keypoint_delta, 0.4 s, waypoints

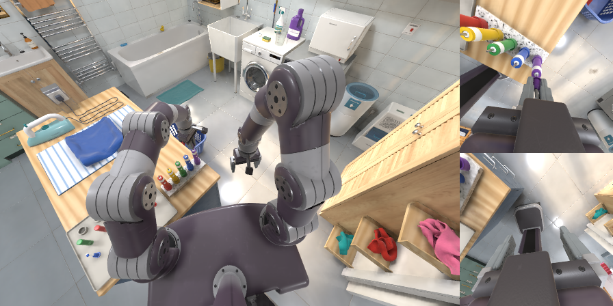R 64 619 328, 0 100 0, 98 0 21, 94. L -201 676 485, 0 100 -1, 34 1 94, 15. Base. Camera 890, 0 84 54, 100 0 0

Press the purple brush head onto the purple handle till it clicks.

R500500501 L499516501496500487505500513 B500500500
